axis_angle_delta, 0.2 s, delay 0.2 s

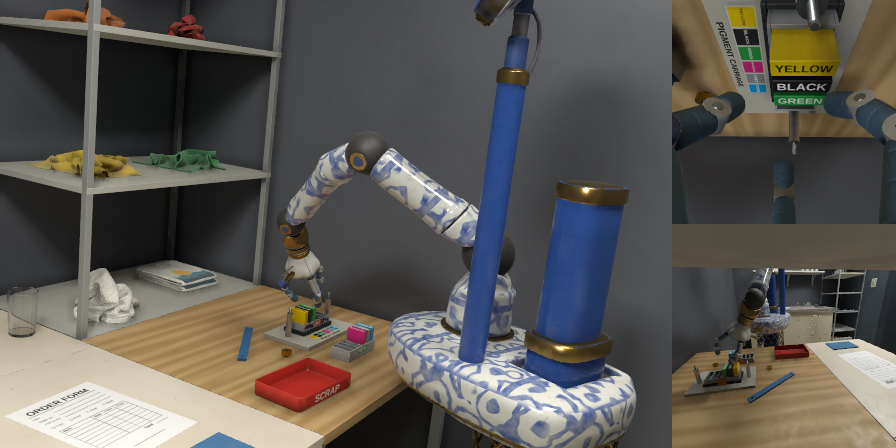R 587 67 118, 17 -46 -87, 97 -9 24, 66, tips 0 -41 146, 36 21 147, -35 20 146. Base. Camera -920 1199 687, 77 -61 -19, -60 -79 10

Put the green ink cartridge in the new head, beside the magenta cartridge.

position: 1.3 0.6 0.0; rotation: 0.02 -0.69 0.73 0.7; gripper: 6.6; thumb: 0.0 -0.1 0.0; index: 0.1 0.0 0.0; middle: 0.0 0.0 -0.1
